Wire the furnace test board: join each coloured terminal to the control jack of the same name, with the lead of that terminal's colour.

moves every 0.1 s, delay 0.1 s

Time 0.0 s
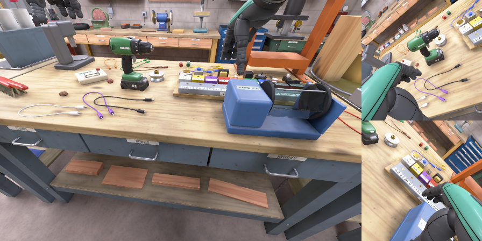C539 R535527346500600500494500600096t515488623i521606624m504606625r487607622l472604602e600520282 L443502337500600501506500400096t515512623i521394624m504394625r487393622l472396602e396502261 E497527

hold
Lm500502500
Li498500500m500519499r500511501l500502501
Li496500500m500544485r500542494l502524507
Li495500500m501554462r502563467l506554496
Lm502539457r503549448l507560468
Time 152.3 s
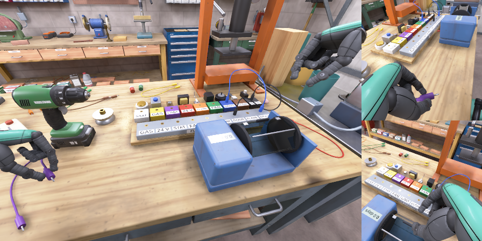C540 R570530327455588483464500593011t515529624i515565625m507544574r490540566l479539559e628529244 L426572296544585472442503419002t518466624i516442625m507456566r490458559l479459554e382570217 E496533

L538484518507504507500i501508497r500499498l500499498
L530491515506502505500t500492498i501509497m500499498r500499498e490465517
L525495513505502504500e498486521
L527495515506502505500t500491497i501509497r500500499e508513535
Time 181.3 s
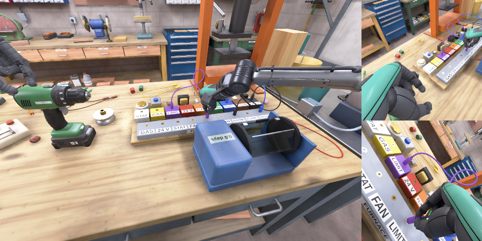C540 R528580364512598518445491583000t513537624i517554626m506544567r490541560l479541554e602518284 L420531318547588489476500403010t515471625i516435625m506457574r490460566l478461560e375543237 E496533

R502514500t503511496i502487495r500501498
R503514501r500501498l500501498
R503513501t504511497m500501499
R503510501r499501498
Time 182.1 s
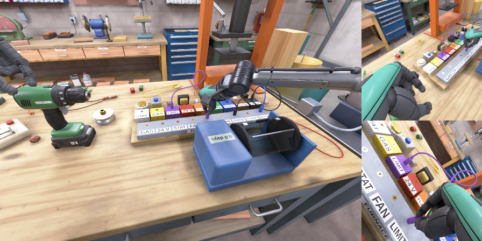C540 R528580364512598518445492583000t513537624i516553626m506545563r490543556l478542551e603519284 L420531317547588489476500403010t515471625i516435625m506457574r490460566l478461560e375543237 E496533

hold
hold
R501500500i502488496m500500499 L499498499
Rt502509497i501490497m500499500r500500501l500499501 L495491496499499500500
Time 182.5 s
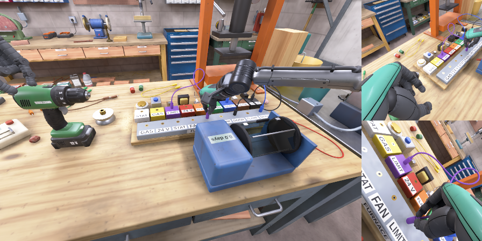C540 R528580364512598518445492583000t514537624i516553626m506545563r490543556l478542551e603519284 L420531317547588489476500403010t515471625i516435625m506457574r490460566l478461560e375543237 E496533

Rt502502499i500499499m500499504r500500503l501498503 L488483491499497499500
Rt502494500i499509500m500497508r500498509l500499505 L478478484500496498500
R500498500t501492500i498512500m500499508l501498506e498495501 L470477478500495497500e495486475
R498493498t501492500i498515499m500500508r500499505 L468481477499495497500e498498485
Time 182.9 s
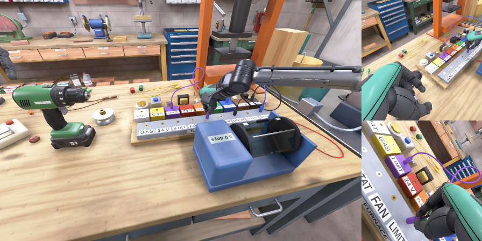C540 R528580364512598518445492583001t515534624i516557626m506543569r490541562l478540555e602518284 L413523312549587491481500402010t515471625i516435625m506457574r490460566l478461560e373539231 E496533

R494487496t500496500i499506499m500501504r500500502l501499503 L469488477499496498500e501513498
R493483495 L467493477500496498500e502520503
R493478493499500501500i500498500 L462497474499495497500e502519500
R499474488497501503500l500500501 L459500470499495497500e502517495
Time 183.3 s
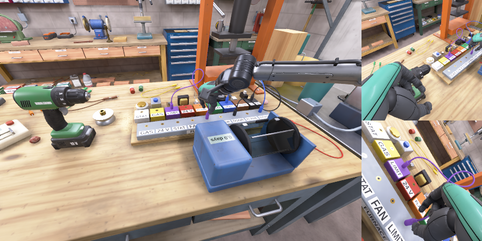C540 R526574362512598518445492583012t515528624i515566625m506544575r490541566l479539559e602515283 L399518302554584494488501401010t515471625i516435625m506457574r490460566l478461560e374546230 E496533

R514469482495502506500 L457503469499494497500e501512489
R529471478492503509500 L459510469499494497500e501512485
R535472476491504512500 L463519472499494498500e504520485
R536471477491504512500 L467529476500494498500e506524484
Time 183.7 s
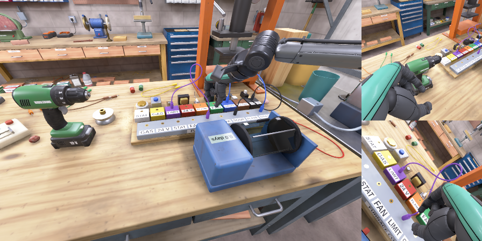C540 R533562354502600509449493586011t515528624i515565626m506544574r490541566l478539560e612515273 L381521289559581499498500400010t515471625i516435625m506457574r490460566l478461560e375553225 E496533

R536472477491503512500 L473539482500494497500e509530481
R536472476491503512500 L480547487499494496500e512531476
R536471476491504512500 L487551492499495497500e514529471
R536471476491504512500 L492551494500495497500e516524466
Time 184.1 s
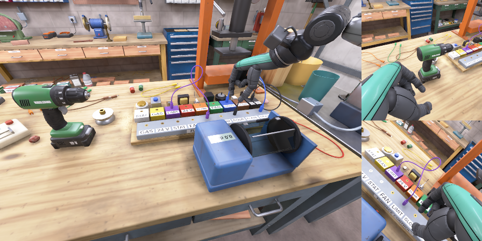C540 R548549343484599497455495589011t515528624i515565626m506544574r490541566l478539560e622520258 L371539282563578504507500400010t515471625i516435625m506457574r490460566l478461560e380566215 E496533

R537472477491504513500 L494551495500495497500e517520463
R536472477492504513500 L494551495501495497500e517514462
R535475478492504512500 L493552495501494497500e518515470
R531477480493504510500 L492551495501494497500e519518481
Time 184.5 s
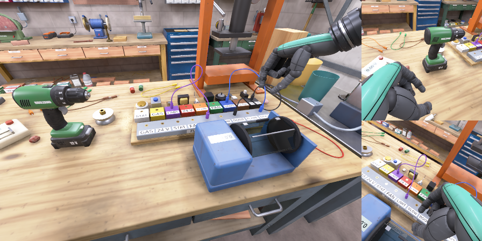C540 R562537333465593488461498592011t515528624i515565626m506544574r490541566l478539560e627526247 L368561279566575510515500401010t515471625i516435625m506457574r490460566l478461560e387573200 E496533

R523482485495503508500 L493549496500495497500
R515488491496502505500 L494544497500495498500
R507495496 L495533498500496498500
R502499499499500501500 L497522498
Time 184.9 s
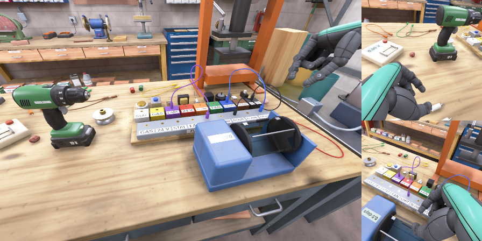C540 R570530327456588483465500594011t515528624i515565626m506544574r490541566l478539560e628529243 L365581278567572515523500403010t515471625i516435625m506457574r490460566l478461560e395580196 E496533

L499510499500499500500
hold
hold
hold
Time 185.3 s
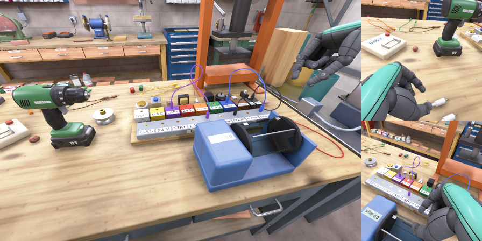C540 R571530327455588483465500594011t515528624i515565626m506544574r490541566l478539560e628529243 L365585277568572516524500403010t515471625i516435625m506457574r490460566l478461560e396581196 E496533

hold
L509507502501498500500
L519516505502496500500
L525522506503495500500
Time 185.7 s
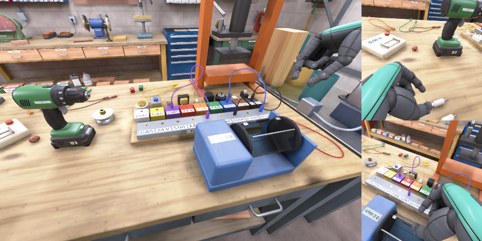C540 R571530327455588483465500594011t515528624i515565626m506544574r490541566l478539560e628529243 L369589279567572519527501404010t515471625i516435625m506457574r490460566l478461560e400584194 E496533

L525523506503494501500
L517521504
L508517502
L502513501
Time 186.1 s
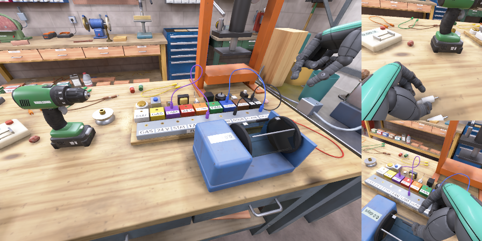C540 R571530327455588483465500594011t515528624i515565626m506544574r490541566l478539560e628529243 L376598281565572524532504405010t515471625i516435625m506457574r490460566l478461560e408590191 E496533

L500508501
L500504500
Lt497500500
hold
